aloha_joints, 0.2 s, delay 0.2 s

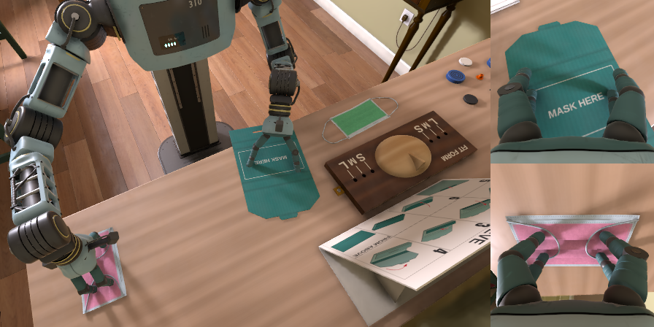R joints 50 46 -33 71 56 -103 9, 540 -407 15, 0 0 -100, 100 -3 0, 77, tips 19 -47 131, 19 47 131, -19 47 132, -19 -47 131. L joints 3 20 -20 129 23 -77 91, 476 95 26, 61 -39 -69, -54 -84 0, 112, tips 19 66 131, 19 -66 131, -19 -66 131, -19 66 131. Torso joints 607. Base. Camera 823 -161 716, -47 23 -85, 43 90 0
[0.055, 0.349, -0.353, 2.254, 0.398, -1.337, 1.590, 1.00, 0.019, 0.066, 0.131, 0.019, -0.066, 0.131, -0.019, -0.066, 0.131, -0.019, 0.066, 0.131, 0.870, 0.802, -0.576, 1.242, 0.970, -1.795, 0.157, 0.69, 0.019, -0.047, 0.131, 0.019, 0.047, 0.131, -0.019, 0.047, 0.132, -0.019, -0.047, 0.131, 0.607, 0.000, 0.000, 0.000]

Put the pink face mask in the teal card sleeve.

[0.083, 0.190, -0.522, 2.209, 0.086, -1.382, 1.762, 1.00, 0.019, 0.066, 0.131, 0.019, -0.066, 0.131, -0.019, -0.065, 0.132, -0.019, 0.066, 0.131, 0.870, 0.801, -0.576, 1.237, 0.970, -1.792, 0.155, 0.00, 0.019, -0.012, 0.125, 0.019, 0.001, 0.121, -0.019, 0.001, 0.121, -0.019, -0.001, 0.121, 0.606, 0.000, 0.000, 0.000]
